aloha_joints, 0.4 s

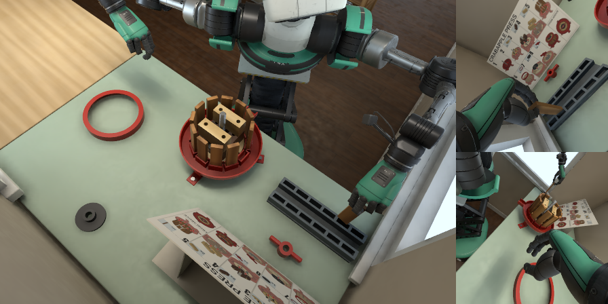R joints 128 119 -71 116 131 -106 -46, 271 -430 192, 0 0 -100, 50 86 0, 21, tips 15 28 124, 23 64 125, 6 65 126, -10 40 66, -22 39 60. L joints 126 52 -90 86 94 -68 -9, 649 228 185, 13 16 -98, -76 65 0, 7, tips 15 -35 124, 23 -58 125, 6 -57 125, -9 -40 60, -21 -39 54. Torso joints 131. Base. Camera 975 -90 895, -50 -3 -87, -16 99 6
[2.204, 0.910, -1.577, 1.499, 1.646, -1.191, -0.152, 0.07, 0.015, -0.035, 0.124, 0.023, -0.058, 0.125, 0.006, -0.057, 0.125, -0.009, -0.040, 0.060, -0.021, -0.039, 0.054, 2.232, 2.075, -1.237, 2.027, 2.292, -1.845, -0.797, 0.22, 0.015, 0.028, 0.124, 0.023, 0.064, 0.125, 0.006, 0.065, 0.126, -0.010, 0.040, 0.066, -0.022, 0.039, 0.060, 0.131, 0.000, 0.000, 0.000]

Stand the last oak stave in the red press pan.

[2.159, 0.804, -1.459, 1.548, 1.894, -1.238, -0.519, 0.00, 0.016, -0.050, 0.119, 0.022, -0.050, 0.122, 0.005, -0.049, 0.122, -0.010, -0.041, 0.057, -0.021, -0.040, 0.052, 2.232, 2.076, -1.238, 2.027, 2.292, -1.844, -0.798, 0.22, 0.015, 0.029, 0.124, 0.024, 0.065, 0.126, 0.006, 0.065, 0.126, -0.010, 0.040, 0.066, -0.021, 0.039, 0.060, 0.131, 0.000, 0.000, 0.000]
